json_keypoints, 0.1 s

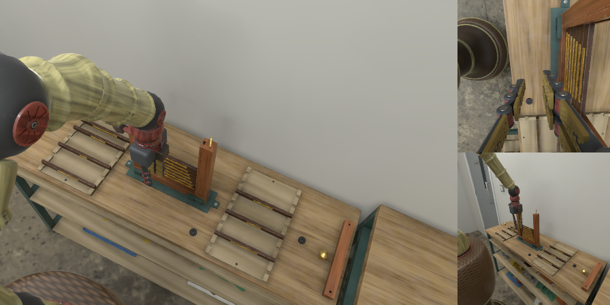R 484 31 206, 1 0 -100, 100 1 1, 27. Base. Camera 72 -278 1103, 54 15 -83, 42 -90 12
{"arm": {"points": [482.9, 30.1, 326.3, 460.9, 30.4, 206.0, 508.1, 30.9, 206.6]}, "base": [0.0, 0.0, 0.000]}

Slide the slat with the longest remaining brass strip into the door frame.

{"arm": {"points": [471.9, 80.1, 310.4, 448.6, 80.6, 190.3, 495.9, 81.0, 190.4]}, "base": [0.0, -0.1, 0.000]}
